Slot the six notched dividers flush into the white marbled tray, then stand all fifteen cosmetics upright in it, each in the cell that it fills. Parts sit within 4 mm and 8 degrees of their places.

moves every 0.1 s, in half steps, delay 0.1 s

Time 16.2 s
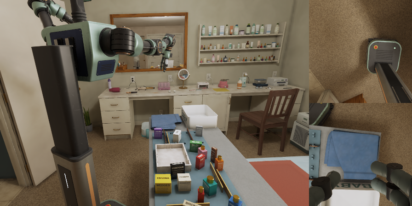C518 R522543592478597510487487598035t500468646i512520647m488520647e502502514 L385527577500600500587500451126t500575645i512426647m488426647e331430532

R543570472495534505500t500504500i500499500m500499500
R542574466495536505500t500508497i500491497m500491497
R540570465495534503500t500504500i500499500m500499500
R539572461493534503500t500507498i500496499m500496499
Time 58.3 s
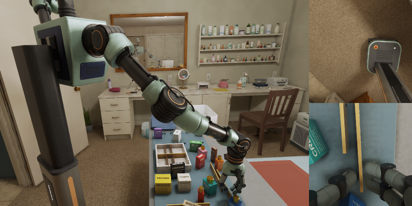C518 R580650390500600500600500503008t500487646i512513646m488512647e513549381 L400527557500600500578500438126t500575645i512426647m488426647e340430523

Rt500506500m500494500
Rt500505500i500495500m500494500
Rt500500499i500495500m500499499
Rt500513493i500491496m500489495
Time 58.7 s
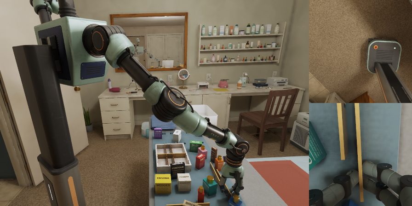C518 R580652390500600500600500503001t500491647i512509647m488509648e514550385 L400527558500600500578500438126t500575645i512426647m488426647e340430523

Rt500525485i500483491m500480490
Rt500534477i500476486m500474485
R500498500t500532478m500474485
R500480498t500531479i500476486
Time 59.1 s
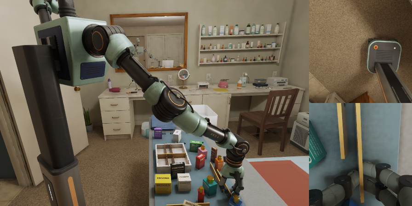C518 R580652390500600500600500503000t500493645i512508646m488507647e514550385 L400527558500600500578500438126t500575645i512426647m488426647e340430523

R498460498
R498444498
R496438501500496500500
R489438512500486500500
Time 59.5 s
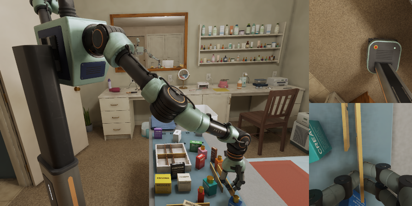C518 R580643390500600499600500503000t500493645i512508646m488507647e513547377 L400527558500600500578500438126t500575645i512426647m488426647e340430523

R481448523500476500500
R473462533500466498500
R467474540500458498500
R464488546500454498500
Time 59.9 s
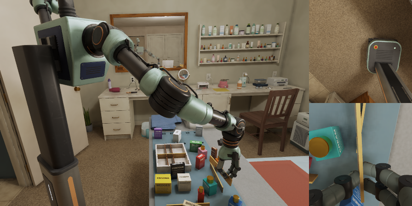C518 R576633396502600499597499524000t500493645i512508646m488507647e512538366 L400527558500600500578500438126t500575645i512426647m488426647e340430523

R464496546498454498500
R464500548498454498500
R463502550500454498500
R461504553500454498500
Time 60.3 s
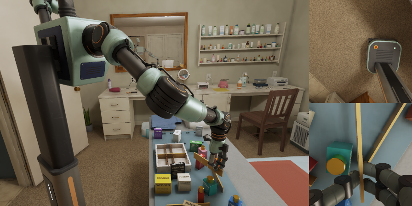C518 R569631406504600499583497556000t500493645i512508646m488507647e511537363 L400527558500600500578500438126t500575645i512426647m488426647e340430523

R458504555500454498500
R458504557500452498500
R456504556500452498500
R453506558500454498500
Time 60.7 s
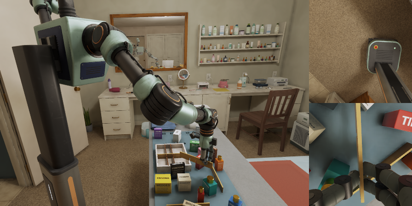C518 R560632418506600501559496581000t500493645i512508646m488507647e506543365 L400527558500600500578500438126t500575645i512426647m488426647e340430523

R453506560500454498500
R451508559502454498500
R449510559502454498500
R447514559502454498500
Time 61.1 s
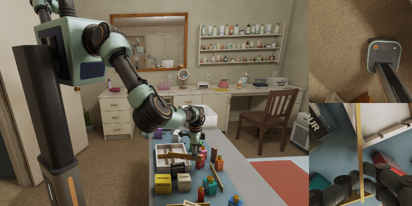C518 R550633432506600504527495596000t500493645i512508646m488507647e500552369 L400527558500600500578500438126t500575645i512426647m488426647e340430523

R450516555502458498500
R459518543500468498500
R474518529500480498500
R487514512500490500500
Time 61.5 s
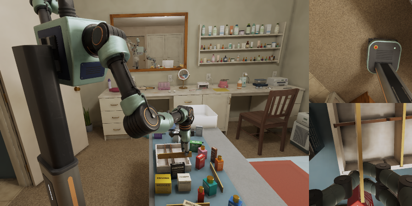C518 R540637443507600506498494600000t500493645i512508646m488507647e489563378 L400527558500600500578500438126t500575645i512426647m488426647e340430523

hold
R498502498
Rt500530480i500475485
R498502498502500500500
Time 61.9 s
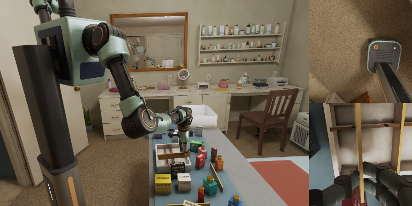C518 R540638444506600506497494600000t500493645i512508646m488507647e489563378 L400527558500600500578500438126t500575645i512426647m488426647e340430523

R499504496
R498508491504500499500
R498510489506500499500
R498510491
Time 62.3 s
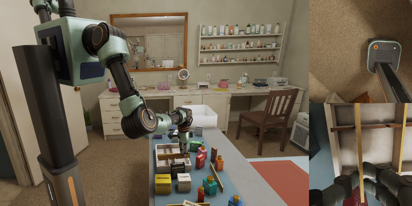C518 R540639443507599508497492600000t500493645i512507646m488507647e489562377 L400527558500600500578500438126t500575645i512426647m488426647e340430523

R499512496
R498514498
R498512500
R498508500
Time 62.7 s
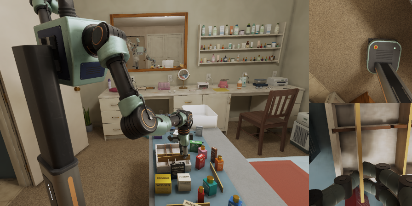C518 R540641442506599509497491600000t500493645i512507646m488507647e488562376 L400527558500600500578500438126t500575645i512426647m488426647e340430523

R496506499
R498508498500500502500
R500512498501500506500
R502510498500500508500
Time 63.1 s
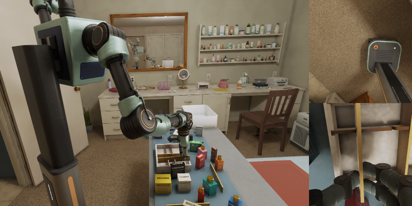C518 R539643442505599509497491600000t500493645i512507646m488507647e488563377 L400527558500600500578500438126t500575645i512426647m488426647e340430523

R504506499
R504506499
R502510498
R502512498
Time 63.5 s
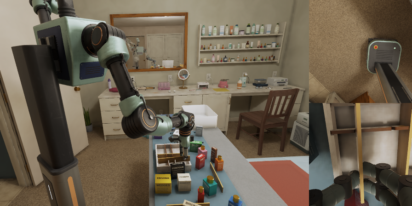C518 R540643442502600509497491600000t500493645i512507646m488507646e489563379 L399527558500600500578500438126t500575645i512426647m488426647e340430523

R502516498
R502520498500500502500
R502504498500500500500
Rt500531479i500476486
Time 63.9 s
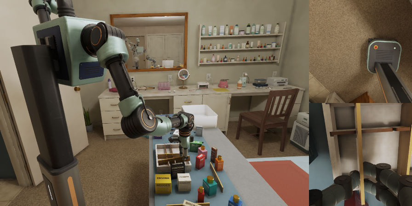C518 R539643442503600509497491600000t500493644i512508646m488507646e489563379 L399527558500600500578500438126t500575645i512426647m488426647e340430523

hold
hold
hold
hold
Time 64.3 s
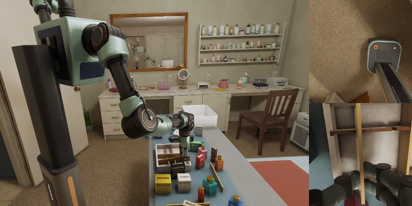C518 R540644442503600509497491600000t500494644i512508646m488508646e489563379 L399527558500600500578500438126t500575645i512426647m488426647e340430523

hold
R503502496500500502500
R503496496
R502494498
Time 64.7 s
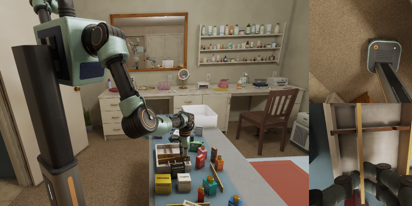C518 R540643442502600509497491600000t500494644i512508646m488508647e489563379 L400527558500600500578500438126t500575645i512426647m488426647e340430523

R498492498
R498488498
R496488499
R496490499
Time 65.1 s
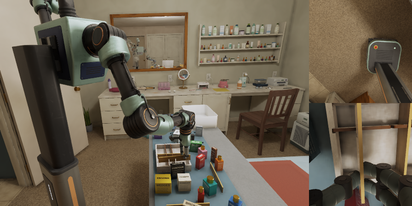C518 R540641442502600509497491600000t500494644i512508646m488508647e490562377 L400527558500600500578500438126t500575645i512426647m488426647e340430523

R498490498
R500490498
R500490498
R498490500
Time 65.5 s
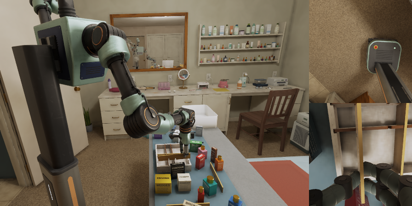C518 R540639442502600509497491600000t500494644i512508646m488508647e491561376 L400527558500600500578500438126t500575645i512426647m488426647e340430523

R498494500
hold
hold
hold
R498504500502500500500
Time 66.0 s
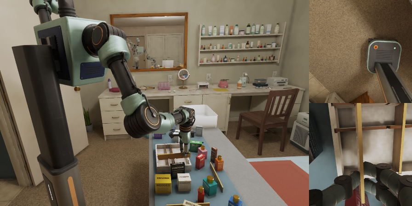C518 R540637442502600509497491600000t500494644i512508646m488508647e491560376 L400527558500600500578500438126t500575645i512426647m488426647e340430523

R496508499
R494512499504498503500
R494512499
R496510499502498500500
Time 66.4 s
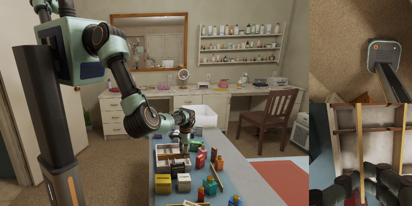C518 R539639442500599511496489599000t500494644i512508646m488508647e491561375 L400527558500600500578500438126t500575645i512426647m488426647e340430523

R496512499
R498514498
R498512498
R498510500
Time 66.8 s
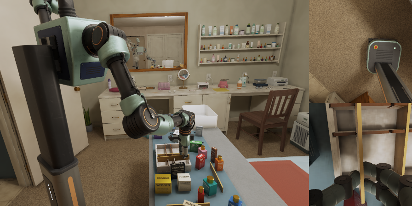C518 R539641442500599512495489599000t500494644i512508646m488508647e490561376 L400527558500600500578500438126t500575645i512426647m488426647e340430523

R496508499
R496508499502500502500t500530480m500473484
R498510498501500506500
R502512498500500508500
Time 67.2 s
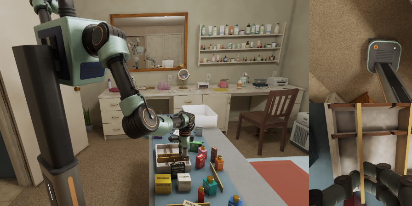C518 R539643442498599512496488599000t500494644i512508646m488508647e490562377 L400527558500600500578500438126t500575645i512426647m488426647e340430523

R502508500
R504504501
R502504498
R500506498
